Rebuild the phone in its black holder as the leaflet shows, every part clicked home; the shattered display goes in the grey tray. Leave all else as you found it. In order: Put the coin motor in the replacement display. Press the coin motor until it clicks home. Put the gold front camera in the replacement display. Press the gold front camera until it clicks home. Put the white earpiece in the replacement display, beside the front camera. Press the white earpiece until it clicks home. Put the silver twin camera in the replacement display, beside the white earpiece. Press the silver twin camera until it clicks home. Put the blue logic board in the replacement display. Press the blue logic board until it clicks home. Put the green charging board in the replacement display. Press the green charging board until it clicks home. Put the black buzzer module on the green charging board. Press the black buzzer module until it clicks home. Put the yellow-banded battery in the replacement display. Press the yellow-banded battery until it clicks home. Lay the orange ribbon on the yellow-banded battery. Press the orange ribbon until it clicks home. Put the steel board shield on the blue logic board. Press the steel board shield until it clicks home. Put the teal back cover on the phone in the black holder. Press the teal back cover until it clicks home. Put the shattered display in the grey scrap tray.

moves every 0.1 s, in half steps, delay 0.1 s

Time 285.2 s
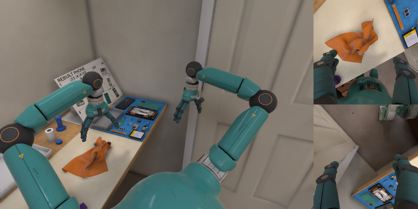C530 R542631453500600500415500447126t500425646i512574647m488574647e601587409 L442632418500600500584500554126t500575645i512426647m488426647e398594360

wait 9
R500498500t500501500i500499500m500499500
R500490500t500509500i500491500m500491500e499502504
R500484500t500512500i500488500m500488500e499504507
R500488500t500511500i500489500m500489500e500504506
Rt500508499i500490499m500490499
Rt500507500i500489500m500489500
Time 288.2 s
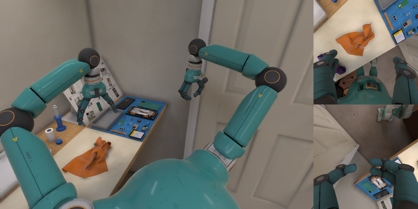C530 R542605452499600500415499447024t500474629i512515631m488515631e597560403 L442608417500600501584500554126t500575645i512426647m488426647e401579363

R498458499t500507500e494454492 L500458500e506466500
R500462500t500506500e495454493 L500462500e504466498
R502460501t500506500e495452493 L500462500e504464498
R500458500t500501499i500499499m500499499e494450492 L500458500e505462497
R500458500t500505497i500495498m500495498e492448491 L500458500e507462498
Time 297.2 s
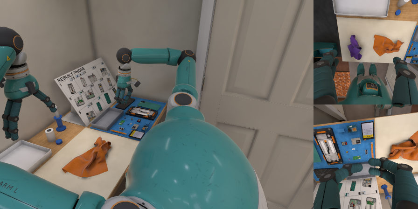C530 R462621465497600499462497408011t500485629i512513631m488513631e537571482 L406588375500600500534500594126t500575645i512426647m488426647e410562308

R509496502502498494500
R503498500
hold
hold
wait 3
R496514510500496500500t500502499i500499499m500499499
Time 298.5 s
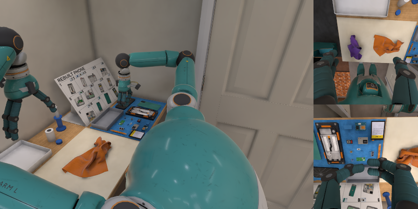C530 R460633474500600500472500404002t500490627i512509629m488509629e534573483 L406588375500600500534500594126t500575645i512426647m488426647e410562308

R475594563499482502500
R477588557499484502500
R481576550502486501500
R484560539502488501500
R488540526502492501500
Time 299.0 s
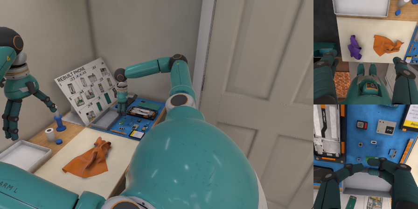C530 R454657489501600499488499401007t500487629i512511630m488511630e526578485 L406588375500600500534500594126t500575645i512426647m488426647e410562308

R492522515502494501500
R498508506
hold
R500500500
hold
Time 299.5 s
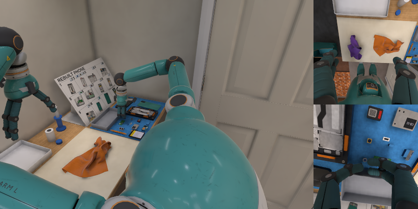C530 R453661493500600500491500400007t500487629i512511630m488511630e524579485 L406588375500600500534500594126t500575645i512426647m488426647e410562308

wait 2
R503506500
R503512500
R503512500
R500510500
R500506500
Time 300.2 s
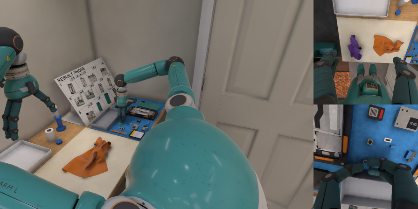C530 R454663493500600500491500400007t500487629i512511630m488511630e524580485 L406588375500600500534500594126t500575645i512426647m488426647e410562308

R500504500
hold
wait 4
Rt500505500i500495500m500495500
hold
Rt500505500
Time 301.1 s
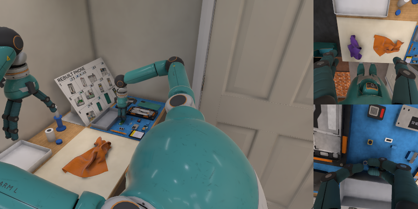C530 R454664493500600500491500400004t500489630i512510631m488510631e524580485 L406588375500600500534500594126t500575645i512426647m488426647e410562308

Rt500500499i500499499
Rt500501498i500498498m500500499
Rm500501500
Rt500502499i500497499
hold
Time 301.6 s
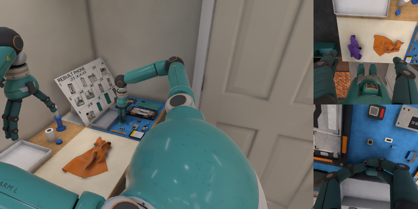C530 R454664493500600500491500400002t500489630i512510631m488507630e524580485 L406588375500600500534500594126t500575645i512426647m488426647e410562308

hold
R500488500
R503476500
R517476502
R540484503
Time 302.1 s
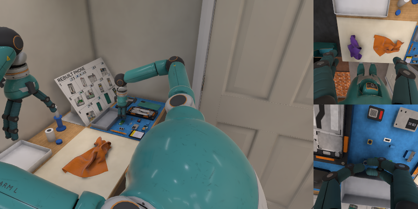C530 R454661492500600500492500400002t500489630i512510631m488508630e526579485 L406588375500600500534500594126t500575645i512426647m488426647e410562308

R567490505
R587492507
R598494506
R600498505
R588500505e577484472
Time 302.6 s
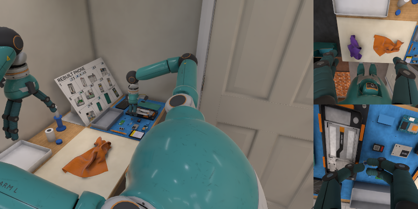C530 R475658494500600500491500400002t500489630i512510631m488508630e546573480 L406588375500600500535500594126t500575645i512426647m488426647e410562308

R574502506
R550504504500500500500
R531506501
R513504501
hold
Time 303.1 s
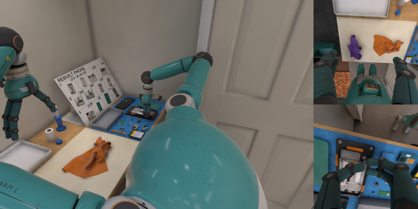C530 R490659495500600500491500400002t500489630i512510631m488508630e557571476 L406588375500600500534500594126t500575645i512426647m488426647e410562308

hold
R500500500
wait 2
R502500501
R502502504
R502504504
R502506501
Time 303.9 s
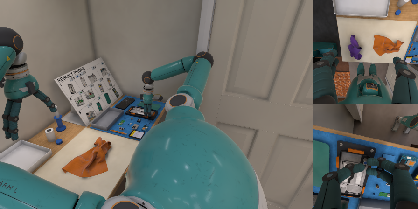C530 R490659495500600500491500400002t500489630i512510631m488508630e556571476 L406588375500600500535500594126t500575645i512426647m488426647e410562308

hold
R500504500
hold
R500502500
hold
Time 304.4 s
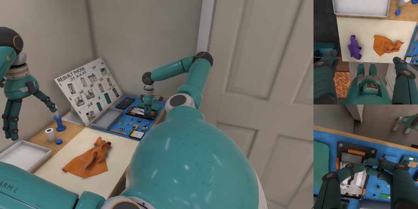C530 R490661496500600500491500400002t500489630i512510631m488508630e556571476 L406588375500600500535500594126t500575645i512426647m488426647e410562308

hold
hold
hold
hold
hold
R500500497
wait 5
R500500503
hold
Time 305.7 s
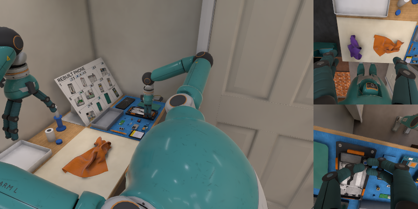C530 R490661495500600500491500400002t500489630i512510631m488508630e556571476 L406588375500600500534500594126t500575645i512426647m488426647e410562308

hold
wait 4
Rt500501500i500498499
Rt500501500i500499500
Rt500498500i500502500m500502500
Rt500497500i500503500m500503500
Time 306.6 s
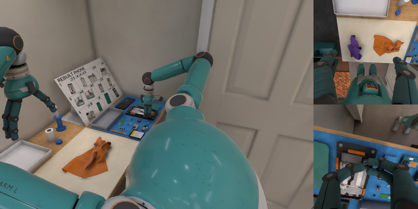C530 R490661495500600500491500400003t500489630i512510632m488508630e556571476 L406588375500600500534500594126t500575645i512426647m488426647e410562308

Rm500504500
hold
Rt500500499i500500499
hold
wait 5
R501500498500496500500
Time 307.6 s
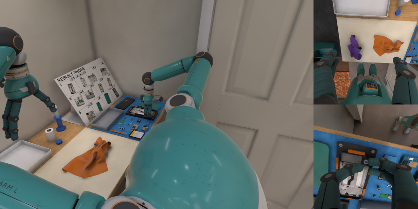C530 R490661495500600500491500400008t500487629i512512631m488512630e556571476 L406588375500600500534500594126t500575645i512426647m488426647e410562308

R506500487500480500500
R513500476500466500500
R510504482500474500500
R505512494
R501516498
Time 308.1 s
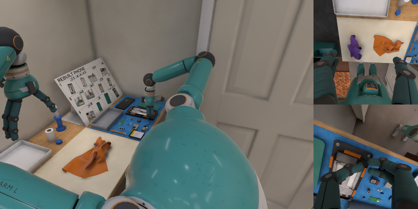C530 R492661492500600500509500400008t500487629i512512631m488512630e558570475 L406588375500600500534500594126t500575645i512426647m488426647e410562308

R500514500
R501516498t500499502
R503516497t500498503
Rt500498504
Rt500497505
Rt500497506
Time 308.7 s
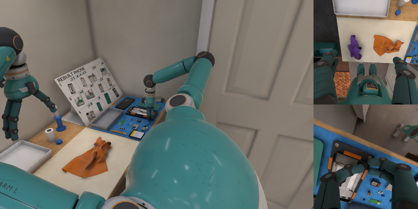C530 R492663493499600501509501400006t500488626i512512631m488512630e558570475 L406588375500600500534500594126t500575645i512426647m488426647e410562308

Rt500497507
hold
R501514496t500496507
Rt500495507
R501514496t500494507i500501500m500501500
R501504496t500493508
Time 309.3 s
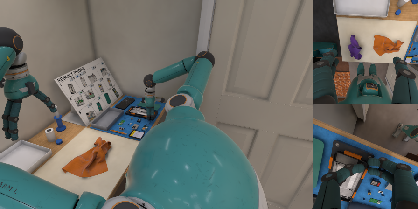C530 R492662492499600501509501400006t500488628i512512631m488512630e558570475 L406588375500600500535500594126t500575645i512426647m488426647e410562308

R500494497t500493508
R500486500t500493506
R499484502500502500500
R496488502500510500500t500498500
R491494498500522500500t500503496
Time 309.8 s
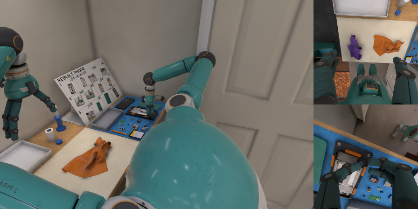C530 R492659492500600500506500400014t500481635i512513631m488513630e559570474 L406588375500600500534500594126t500575645i512426647m488426647e410562308

R486498498500538500500t500504495
R479500497500552500500t500504496
R473502498500564500500e481512513
R470502498500574500500
R466502499500584500500
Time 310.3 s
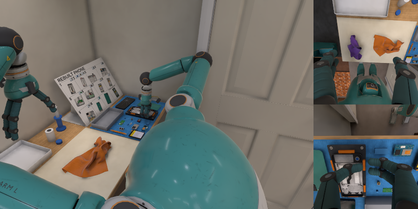C530 R486659491500600501457500410010t500486630i512513631m488513630e554572477 L406588375500600500534500594126t500575645i512426647m488426647e410562308

R464502498500590500500
R463504497499592502500
R463504497499592502500
R464504495500592500500
R466504497500588500500
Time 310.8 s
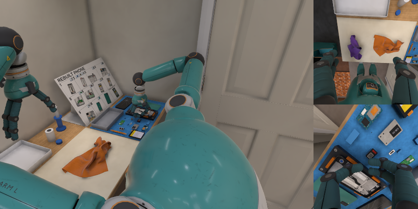C530 R476660491500600500404500472010t500486630i512513631m488513630e545573481 L406588375500600500534500594126t500575645i512426647m488426647e410562308

R467504498500582500500
R470504498500574500500
R476502497500564500500
R480502499500554500500
R483502498500544500500
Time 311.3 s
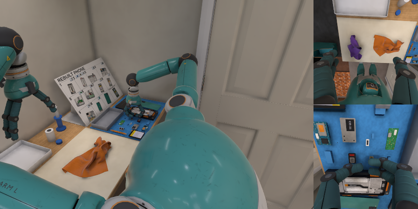C530 R469660490500600500406500535010t500486630i512513631m488513630e539575483 L406588375500600500535500594126t500575645i512426647m488426647e410562308

R486504498500534500500
R491504498500522500500
R497502500500512500500
R499500502
hold
